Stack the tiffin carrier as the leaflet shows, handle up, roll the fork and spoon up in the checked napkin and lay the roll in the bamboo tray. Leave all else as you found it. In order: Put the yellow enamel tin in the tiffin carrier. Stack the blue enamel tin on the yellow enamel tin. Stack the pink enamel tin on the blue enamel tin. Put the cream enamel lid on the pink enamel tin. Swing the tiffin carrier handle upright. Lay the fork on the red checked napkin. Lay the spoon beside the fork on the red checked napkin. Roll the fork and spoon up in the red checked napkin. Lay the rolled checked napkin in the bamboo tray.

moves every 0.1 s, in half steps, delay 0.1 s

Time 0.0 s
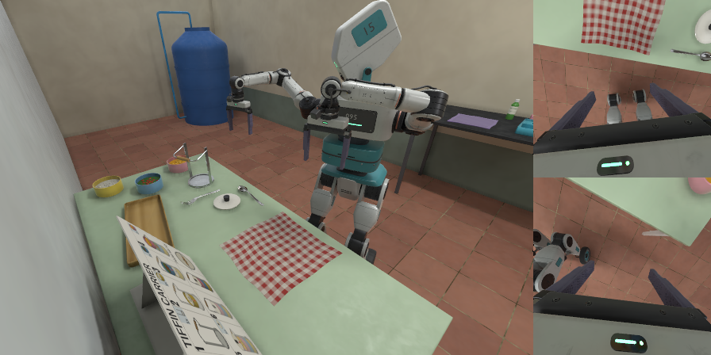C531 R460629596500600500416500555128e522563638 L549611456500600500416500555128e621556443

hold
R503500481 L517504495
R510502452 L543512489
R518500424 L568518481
R521502405 L585522478
R521502395 L593524476e593512472
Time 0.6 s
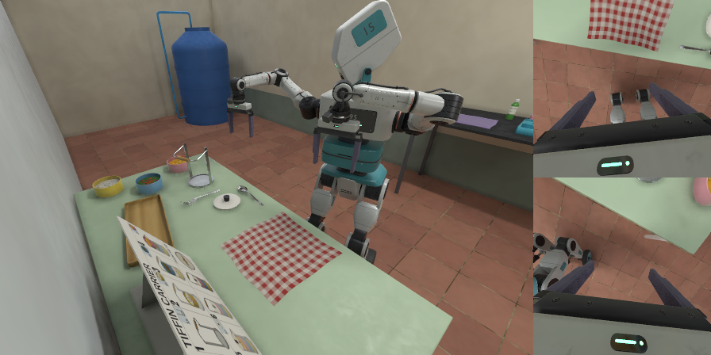C531 R462629583500600500416500555128e518563636 L560614453500600500416500554128e630557439

R521502393 L595526474
R521502393 L597526474
R523504393 L597526474
R522504399 L591524477
R517502410 L582520478
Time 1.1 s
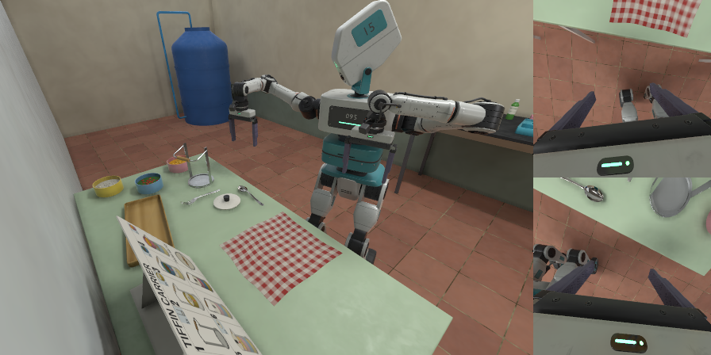C531 R468630553500600501416499555128e499569624 L586621446499600500416499555128e657563432

R515502420 L572518480e572518508
R513502433e441614417 L560516484e559516510
R511502445e461572427 L549512488e548514510
R510500450e474528443 L545510488
R510502450e480506451 L545510488
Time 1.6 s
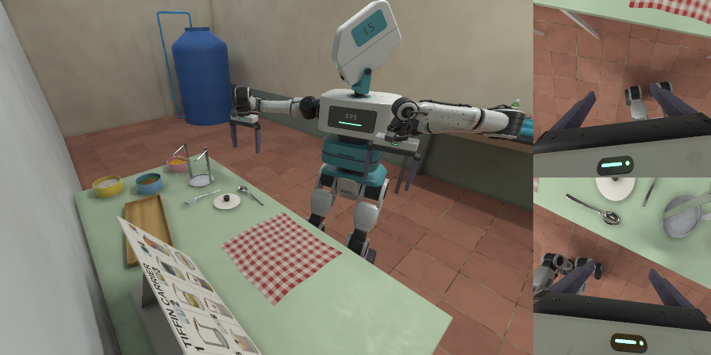C531 R472630534500600500416500555128e481594603 L604625442500600500416500555128e677569434

R513502435e479504435 L558516484
R518502412e476500417 L580522479
R523502397e479498400 L591526475
R523500393e485492399 L591524475
R523502393e494482402 L578518481
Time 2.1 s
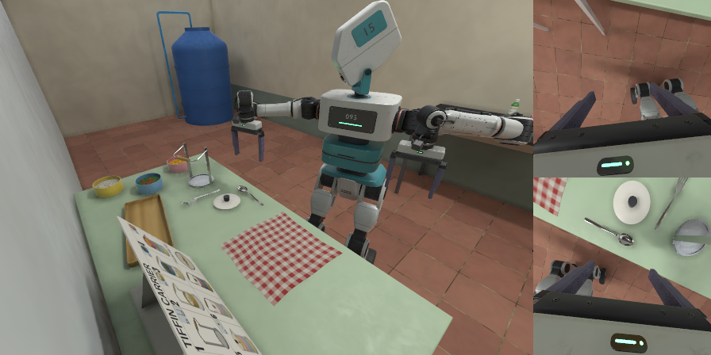C531 R476630512500600501416500555128e475595582 L624631436499600500416499555128e695577442

R523502393e499470409 L560516486
R521504395 L535510490
R519504397e513454419 L513506496e507506507
R518504412e515448435
R511500433
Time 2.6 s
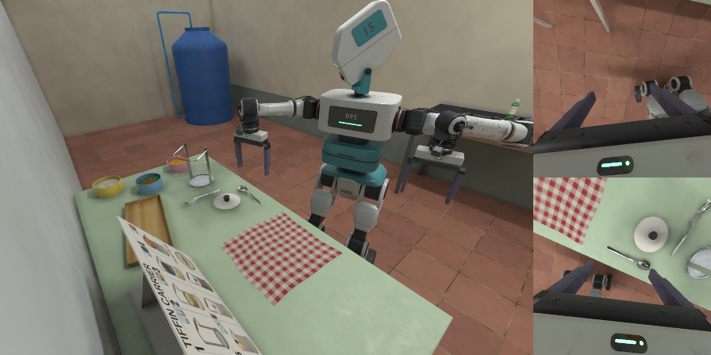C531 R482631483500600501416499555128e476587556 L635634433500600500416500555128e707583450

R507502458
hold
hold
R500500502
hold
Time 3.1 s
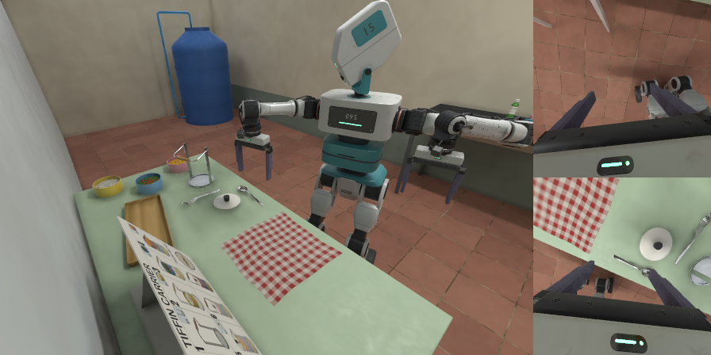C531 R483631476500600500416500555128e478583548 L635634433500600500416500555128e706583449

B500500499
B499500494
B497500486
R500500500 B494500475
B492500465
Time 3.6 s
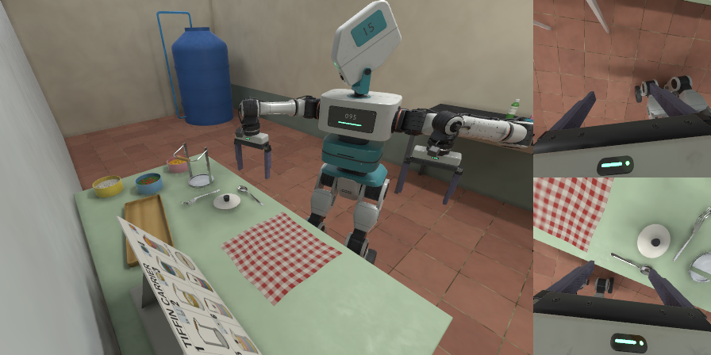C531 R482631480500600500418500557128e478583551 L632634433500600500418500557128e705583448

R498500502 B490500457
L498500500 B488501449
B487501442
B485501436
R500500502 B484501431
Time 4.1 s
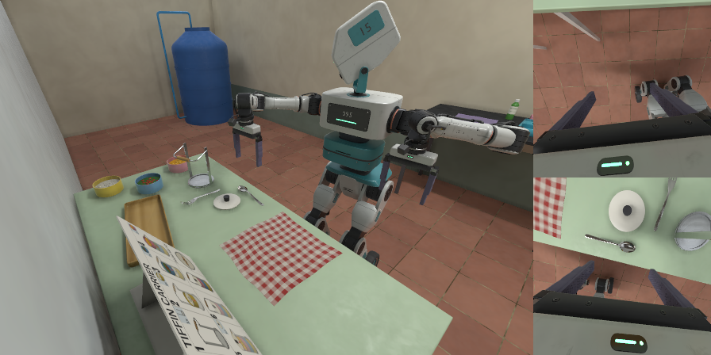C531 R475631511500600500431500572128e484584579 L613634436500600500430500572128e689583437

B483501426
L500498500500502500500 B483501423
B483501422
L498500500 B483502422
B482502423
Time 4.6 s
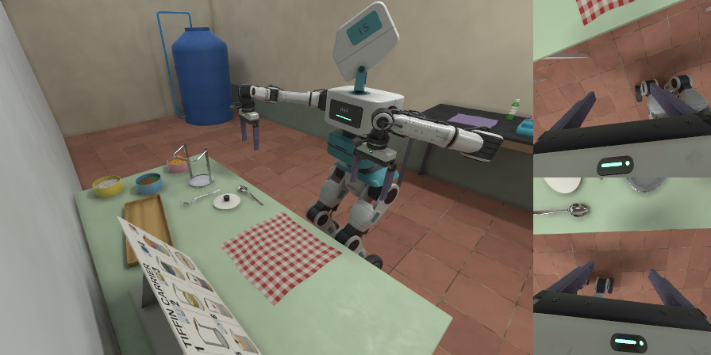C531 R476631559500600500454500589128e504584620 L586634447501600500455500589128e660582426

B483501425
B484501428
L500500500 B485501433
B486501439
B487500445
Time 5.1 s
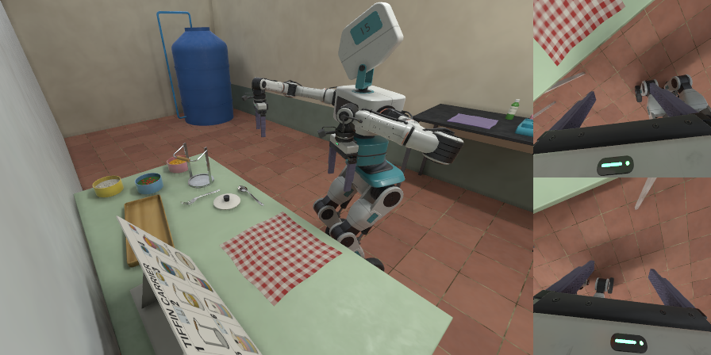C531 R490631602500600500481500598128e535584654 L565634464501600500481500598128e629582424

B489500452
L502500500 B491500461
R498500498 L502500498 B494501470
B496500480
R499500496 B498500490
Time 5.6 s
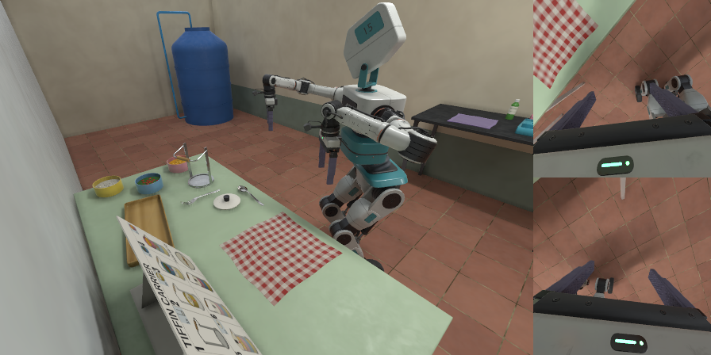C531 R503631624500600500496500600128e558584669 L556634475500600500497500600128e611583426

L500500498500498500500 B502500494
R500500498 B511500487
L500502500 B523499473
R497504505 L496502503 B535499459
L496500503 B545498448
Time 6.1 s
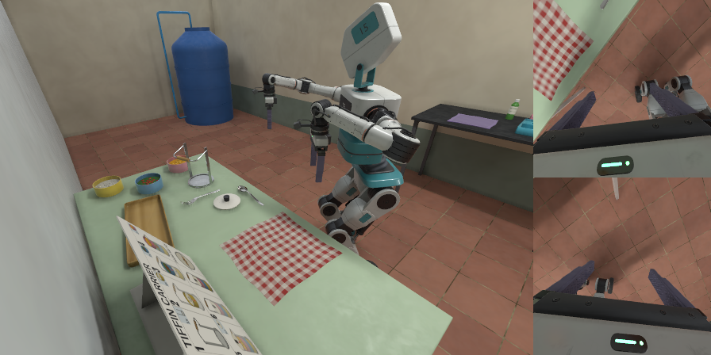C531 R501631632500600500503500600128e559584673 L544634481500600500503500600128e599583428

L496500503500502500500 B552497439
B557496432
R500500502 B560496429
R500500502 B561496428
B559496431
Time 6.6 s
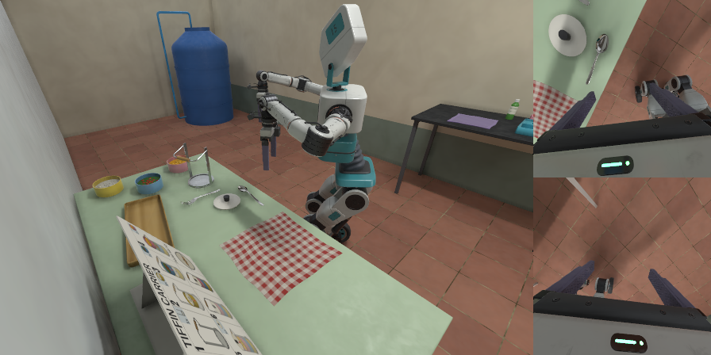C531 R491631667500600500528500596128e559584691 L495634510500600500528500596128e538583443

B554497436
B547498444
B539498454
L502500498 B528499466
R500500498 B516499480
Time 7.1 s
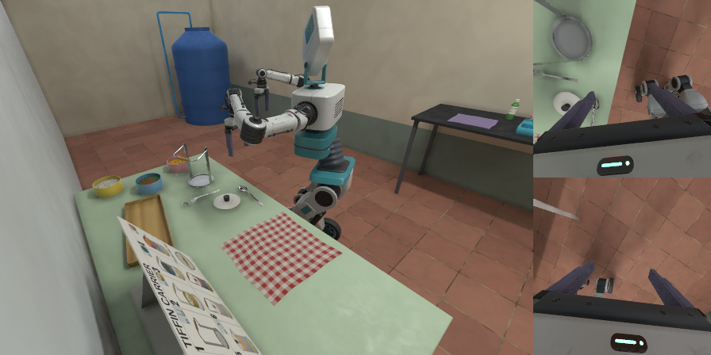C531 R490631698500600500548500588128e562584708 L460634544501600500548500587128e485583472

L503498495 B506500494
R499496496 B503500506
R500498498 B506500514
L498502500500498500500 B512500521
R498502500 L498502500 B517501529
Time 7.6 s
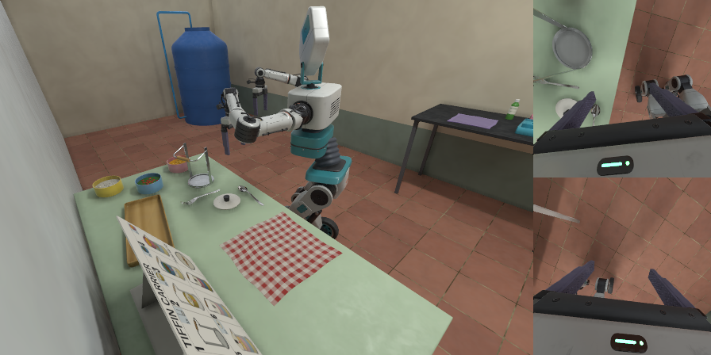C531 R486631699500600500547500588128e559584711 L457634545500600500548500588128e479583476

B522501537
L500500498 B526501544
B529501550
R498500500 L500500500 B532502556
B536502562
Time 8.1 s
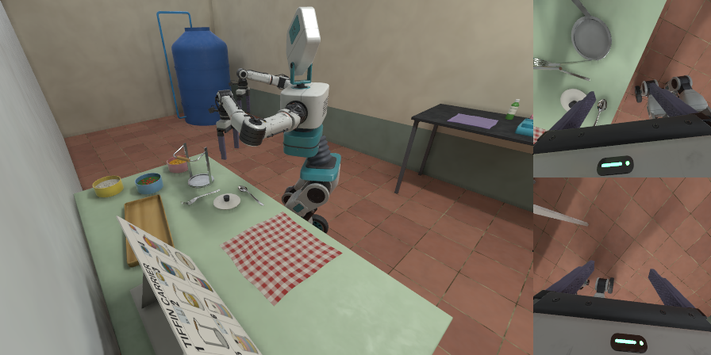C531 R455631690500600500532500595128e528584713 L451634532500600500532500595128e484583468

L500502498 B539502567
B541503571
R500500498 B542503574
B544503577
B545503579
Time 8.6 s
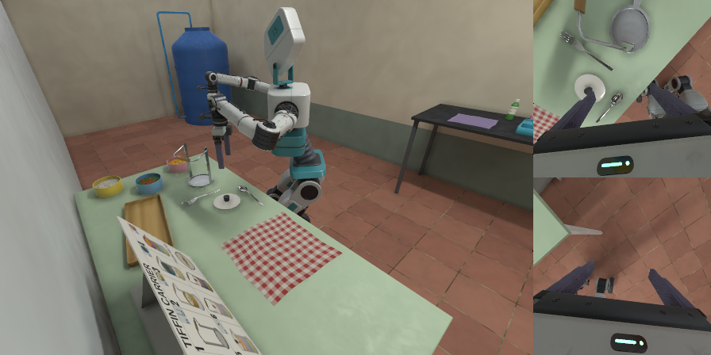C531 R408631662500600500506500600128e474583705 L448634510500600500505500600128e496583457

L500500500 B546504581
B546504581
B546503580
B545503579
B544503577
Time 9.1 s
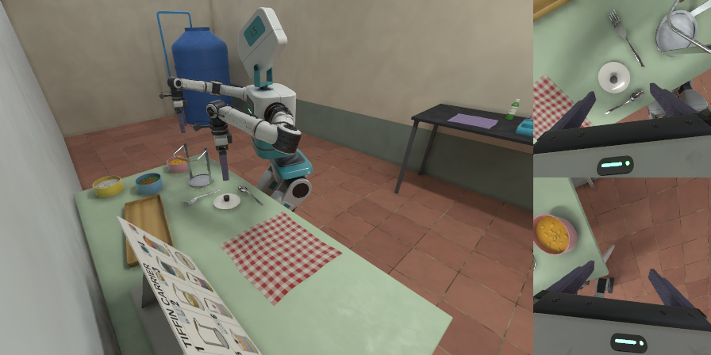C531 R367631617500600500475500597128e416583678 L451634485500600500474500597128e514583449

B542503574
R500500500 B540503570
B537503566
B535502561
B532501556
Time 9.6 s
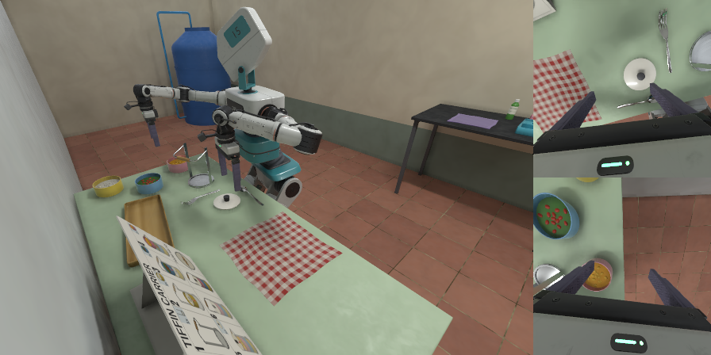C531 R343631568500600500449500586128e374583639 L461634464500600500449500586128e531583447

R500500502 B528501549
B524501542
B520501535
B516501528
R500500502 L498500500 B511500520
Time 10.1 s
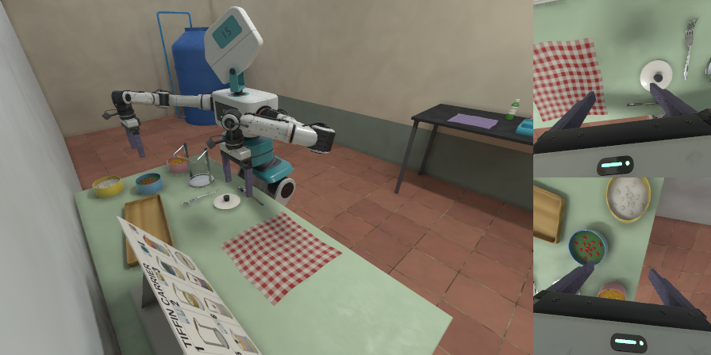C531 R336631536500600500435500576128e352584609 L469634453500600500435500576128e542583448

B506500512
R499498504
hold
hold
hold
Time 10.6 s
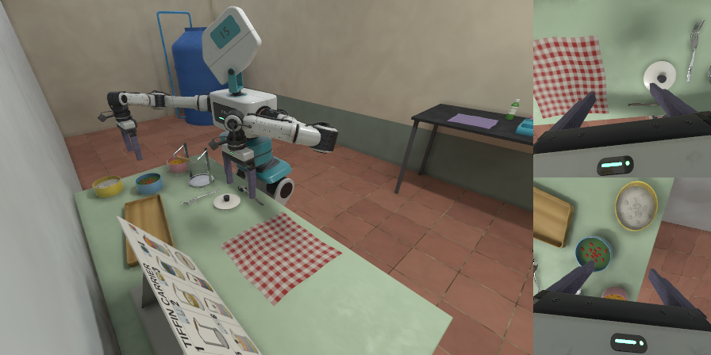C531 R335631531500600500433500574128e349584602 L471634451500600500433500574128e544583449

hold
R482508487
R461518474498502502500
R447528460497504505500
R437532454497504505500
R433534450497504505500
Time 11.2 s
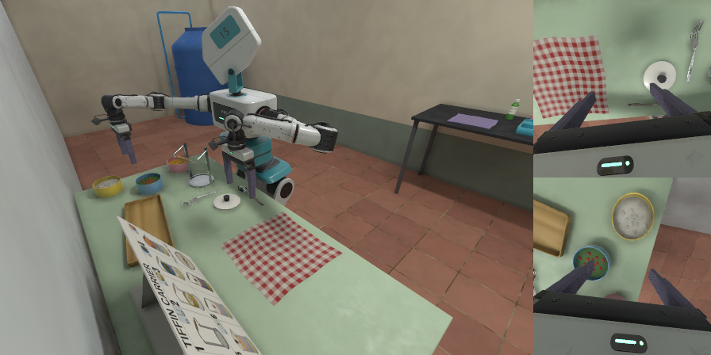C531 R328635526499600499434500575128e349585597 L471634451500600500433500574128e544583449

R431536451495504505500
R433534452495504507500
R438530456495504507500
R449522464
R463516474499502504500
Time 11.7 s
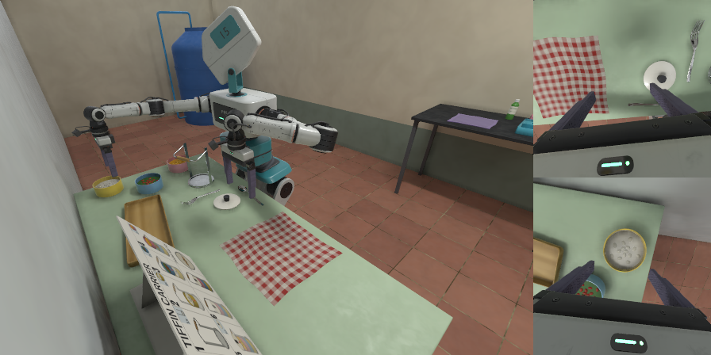C531 R310644513495600496437501578128e353587578 L471634451500600500433500574128e544583449

R479508485
hold
R498498498498500502500
hold
hold
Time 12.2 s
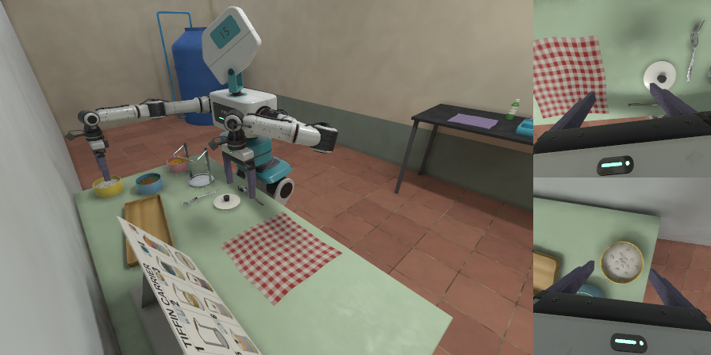C531 R305646509493600495438500578128e357587571 L471634451500600500433500574128e544583449

R500524500
R498548500
R498552498
R497546496
R497542496
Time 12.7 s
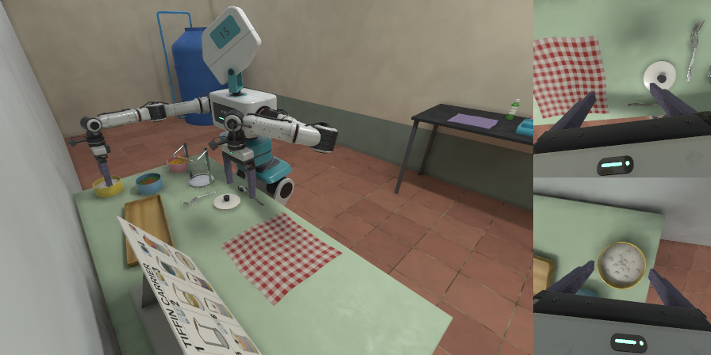C531 R305654509493600495438500578128e356591571 L471634451500600500433500574128e544583449

R498538498
R500522498
hold
R500498500
R500498500500500500477
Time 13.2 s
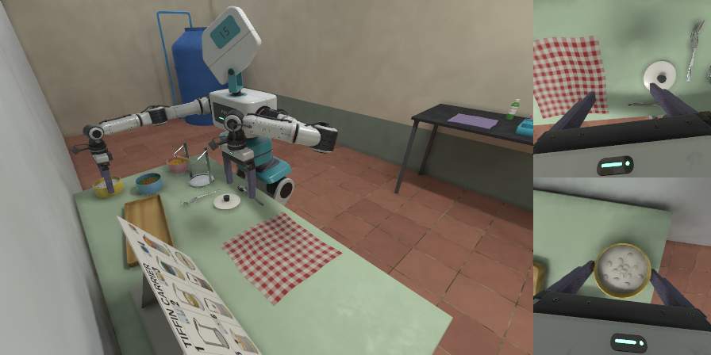C531 R304662509493600495438500578128e357595570 L471634451500600500433500574128e544583449

hold
R500500500
hold
hold
hold
R500496500
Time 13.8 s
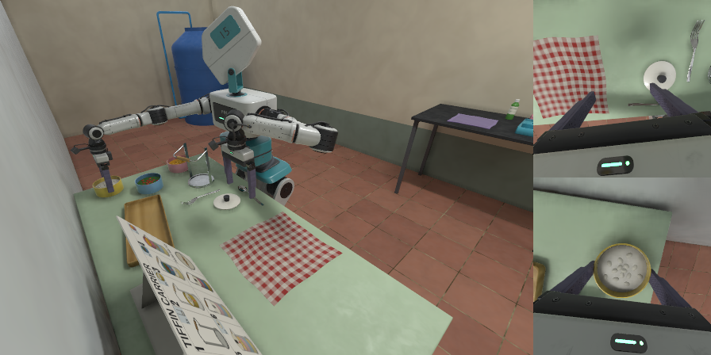C531 R304661509493600495438500578119e357595570 L471634451500600500433500574128e544583449

R500474500
R502446500500498500500e495466509
R512428502500494500500
R525422506500488500500
R542418507500478500500
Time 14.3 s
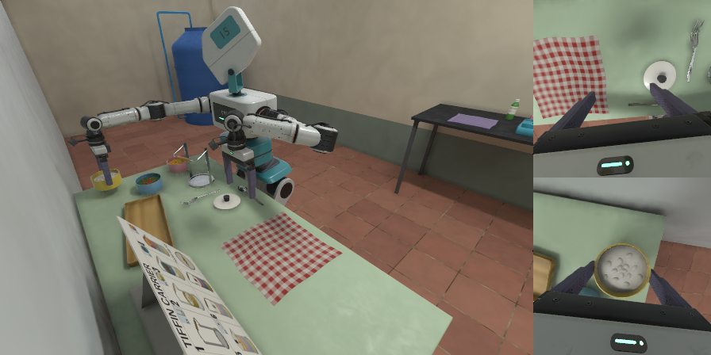C531 R306650509493600495435500576120e356589572 L471634451500600500433500574128e544583449

R556416509500470500500
R562416510500466498500
R565416511500464498500
R567418511500464498500
R569420513500466498500e498468523
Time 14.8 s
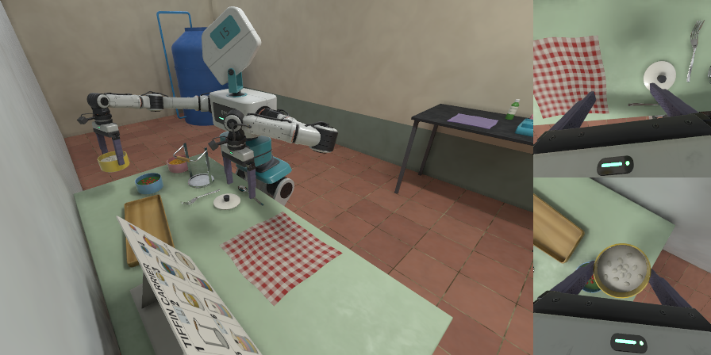C531 R322627512495600492415500553120e352581583 L471634451500600500433500574128e544583449

R575428512500464498500e500464522
R584438514500462500500e502456522
R592450515502462500500e505458528
R596462516502464498500e504466526
R600476518500464498500e502478522
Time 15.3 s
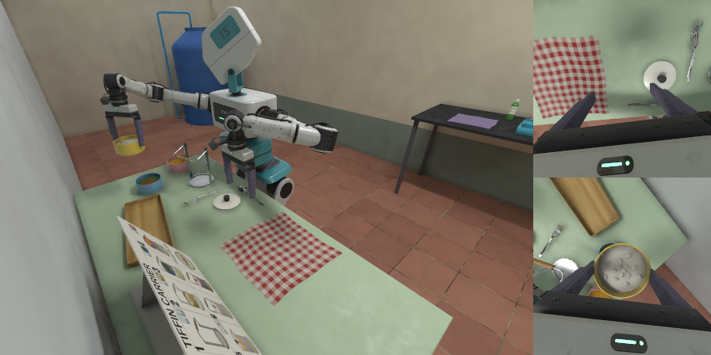C531 R345610516497600491402499521120e352571591 L471634451500600500433500574128e544583449

R602488517500464498500e504476522
R606494517502464498500e506476513
R606498517502466498500e505486503
R604500517500466498500e503492495
R604498517500466498500e504492489
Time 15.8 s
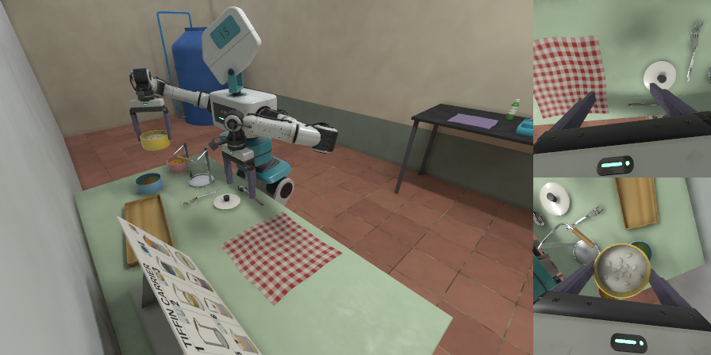C531 R373608521500600491401499488120e353565595 L471634451500600500433500574128e544583449

R606498517500466498500e507490481
R606498517500466498500e508492474
R604498517502466498500e511488470
R598498516502468498500e514484465
R577498513500474498500e513488469
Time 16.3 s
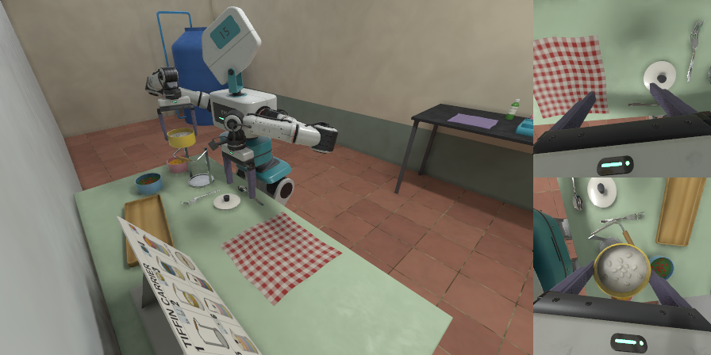C531 R401608526503600492410499457120e355562590 L471634451500600500433500574128e544583449

R556498509500482498500e510492476
R529500503500490498500e506496487
hold
R500498500
R500498500
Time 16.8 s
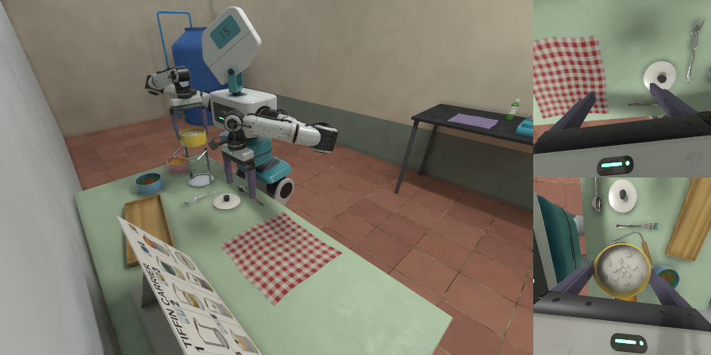C531 R411608527505600492416500446120e358560585 L471634451500600500433500574128e544583449

R500500500
R500510500
R500522500
R500530500
R500536500
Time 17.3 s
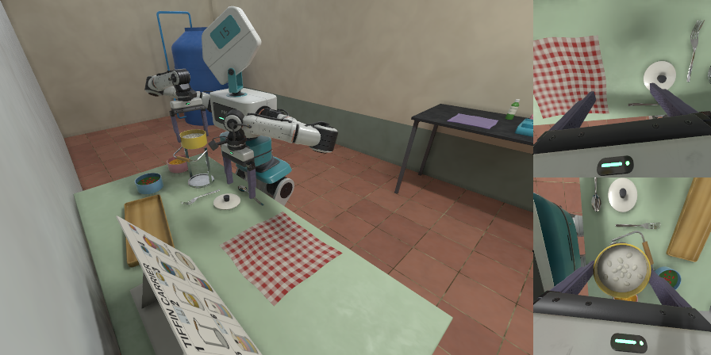C531 R411612527505600492416500446120e357561585 L471634451500600500433500574128e544583449

R500552500
R500568500
R500576500
R500578500e489538498
R500580500e492532499
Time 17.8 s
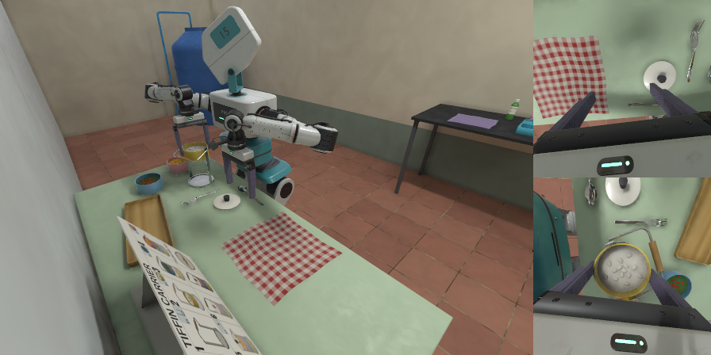C531 R411629527505600492416500446120e354570584 L471634451500600500433500574128e544583449

R500580500
R500578500
R500576502
R500562502
R500548500
